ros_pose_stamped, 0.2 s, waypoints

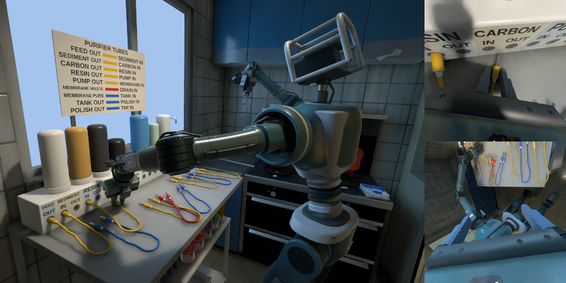R 451 -70 437, -32 65 -69, 35 -60 -72, 110. L 498 558 15, 50 3 -86, 7 -100 0, 21. Base. Camera -293 778 431, 74 -64 -22, -65 -76 4
right_pose: {position: {x: 0.4508, y: -0.0702, z: 0.4374}, orientation: {x: -0.890, y: -0.231, z: 0.080, w: 0.385}}
right_gripper: {position: 0.1100}
left_pose: {position: {x: 0.4981, y: 0.5580, z: 0.0154}, orientation: {x: -0.965, y: -0.033, z: -0.261, w: 0.009}}
left_gripper: {position: 0.0214}
base: {forward: 0.0000, left: 0.0000, turn_left: 0.000}

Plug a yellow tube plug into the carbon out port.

right_pose: {position: {x: 0.4510, y: -0.0698, z: 0.4374}, orientation: {x: -0.890, y: -0.231, z: 0.080, w: 0.385}}
left_pose: {position: {x: 0.4981, y: 0.5580, z: 0.0144}, orientation: {x: -0.965, y: -0.034, z: -0.261, w: 0.008}}
left_gripper: {position: 0.0000}
base: {forward: 0.0002, left: 0.0001, turn_left: 0.000}
